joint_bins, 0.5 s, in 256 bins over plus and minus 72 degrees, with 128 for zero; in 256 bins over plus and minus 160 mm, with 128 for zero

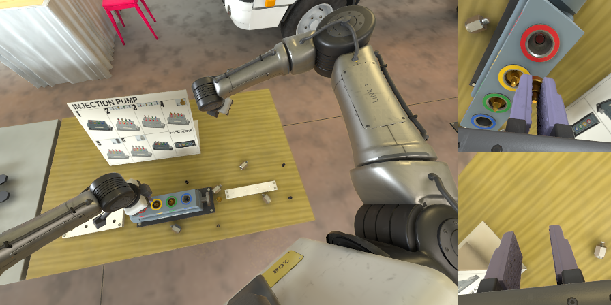R joints 96 36 -116 103 67 -86 -49, 553 -240 268, 25 -42 -87, -86 -51 0, 33. L joints 90 40 -117 117 76 -66 -11, 425 168 197, 0 0 -100, 100 -2 0, 10. Torso joints 447. Base. Camera 207 -32 791, 31 -21 -93, -57 -82 0

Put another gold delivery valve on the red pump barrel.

128 128 128 128 128 128 128 88 128 135 126 128 126 130 122 0 128 128 128 128
